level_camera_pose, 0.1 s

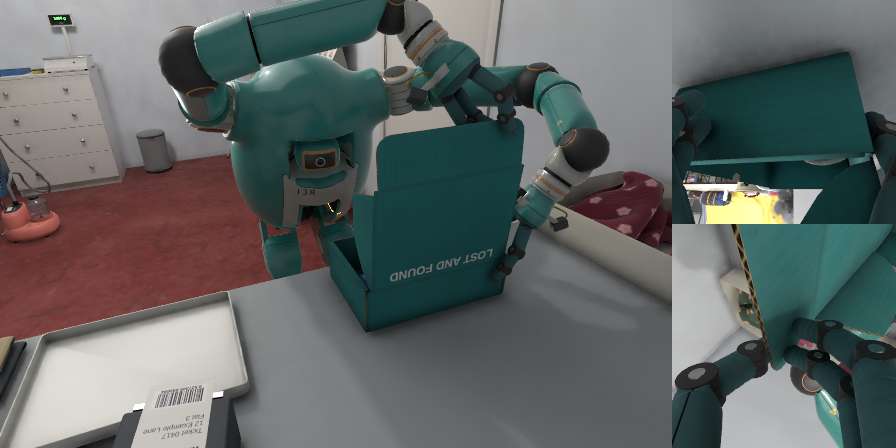R 233 151 574, 65 69 -33, -27 61 75, 2, tips 0 -9 144, 12 13 146, -12 7 146. L 261 402 641, -56 83 1, -2 0 -100, 117, tips 0 68 146, 12 -66 146, -12 -66 147. Base. Camera 1238, -2 46 89, 100 4 0
R558538394565569467473561575002t500500500i500500500m500500500 L565600410444583501498500400117t500500500i500500500m500500500 B500500500

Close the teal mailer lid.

R558538393565568467474561575000t500520489i500481491m500480489 L565601410444583501498500400116t500498500
